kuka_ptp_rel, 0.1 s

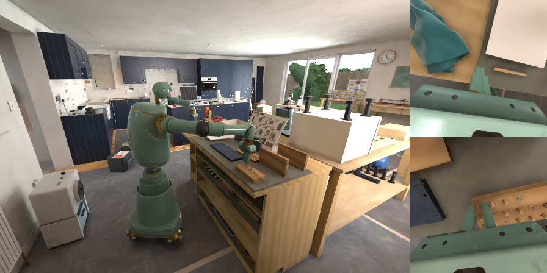R joints 109 63 -109 61 130 -99 27, 534 -553 919, -1 1 -100, 1 -100 -1, 19. L joints 124 54 -111 117 114 -88 88, 504 241 985, 26 -2 -97, 0 -100 2, 0. Torso joints 265. Base. Camera -127 -1356 1431, 39 86 -32, 91 -42 -1

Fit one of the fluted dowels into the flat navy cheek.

R: PTP_REL {A1 -0.27, A2 -0.01, A3 0.04, A4 -0.14, A5 -0.11, A6 0.28, A7 -0.24}
L: GRIP(0.1)
